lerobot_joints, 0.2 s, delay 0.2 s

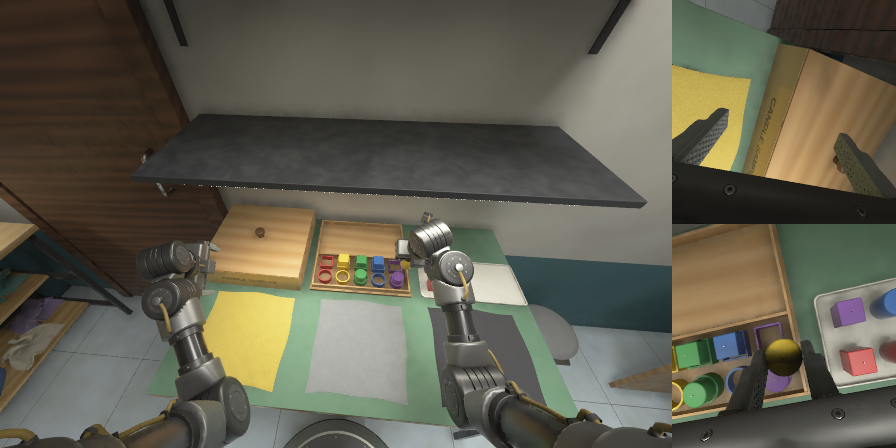R joints 20 0 -3 100 -23 -96 30, 592 -222 891, 41 -4 -91, -9 -100 0, 35. L joints 16 -8 28 112 -11 -97 -108, 540 355 902, 48 0 -88, 88 0 48, 110. Torso joints 818. Base. Head 0 46. Camera 131 0 1515, 70 0 -72, 0 -100 0
{"right_j1.pos": 20.2, "right_j2.pos": 0.1, "right_j3.pos": -2.8, "right_j4.pos": 99.5, "right_j5.pos": -23.1, "right_j6.pos": -96.0, "right_j7.pos": 30.2, "right_grip.pos": 32, "left_j1.pos": 15.6, "left_j2.pos": -8.3, "left_j3.pos": 27.6, "left_j4.pos": 111.8, "left_j5.pos": -10.9, "left_j6.pos": -96.7, "left_j7.pos": -108.1, "left_grip.pos": 100, "t1.pos": 817.7, "forward.pos": 0.0, "left.pos": 0.0, "turn_left.pos": 0.0, "pan.pos": 0.0, "tilt.pos": 45.9}

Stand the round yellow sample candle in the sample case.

{"right_j1.pos": 23.3, "right_j2.pos": -0.4, "right_j3.pos": -20.3, "right_j4.pos": 96.6, "right_j5.pos": -20.3, "right_j6.pos": -96.9, "right_j7.pos": 44.9, "right_grip.pos": 28, "left_j1.pos": 15.7, "left_j2.pos": -8.4, "left_j3.pos": 27.6, "left_j4.pos": 111.9, "left_j5.pos": -10.9, "left_j6.pos": -96.8, "left_j7.pos": -108.1, "left_grip.pos": 100, "t1.pos": 817.6, "forward.pos": 0.1, "left.pos": 0.0, "turn_left.pos": 0.0, "pan.pos": 0.0, "tilt.pos": 45.9}
